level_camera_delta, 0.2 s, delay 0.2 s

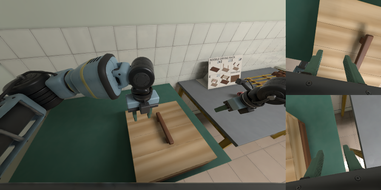R 410 384 320, -10 91 40, 96 -1 27, 45. L -3 341 241, 0 100 1, 97 0 26, 48. Base. Head 0 42. Camera 1405, 0 67 74, 100 0 0

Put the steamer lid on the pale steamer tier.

R500501500500500500500 L418486498499500501500 B500500500
